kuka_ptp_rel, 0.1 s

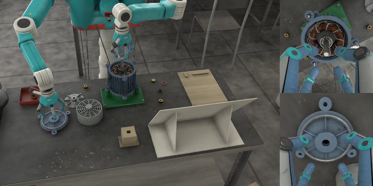R joints 67 42 -71 51 84 -75 -83, 586 -335 70, 0 0 -100, -26 96 0, 67, tips 0 -40 123, 40 0 123, 0 40 123, -40 0 123. L joints 90 25 -65 82 -90 98 0, 460 18 278, 0 0 -100, 26 -97 0, 41, tips 0 27 123, 27 0 123, 0 -28 123, -27 0 123. Torso joints 467. Base. Camera 1606 -150 1118, -71 16 -69, 19 98 4

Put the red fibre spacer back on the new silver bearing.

R: GRIP(66.8)
L: GRIP(58.1)
L: SET_thumb({thumb_x 0.0, thumb_y 10.6, thumb_z 1.6})
L: SET_index({index_x 14.1, index_y 0.0, index_z 1.1})
L: SET_middle({middle_x 0.0, middle_y -10.4, middle_z 2.0})
L: SET_ring({ring_x -14.1, ring_y 0.0, ring_z 1.1})
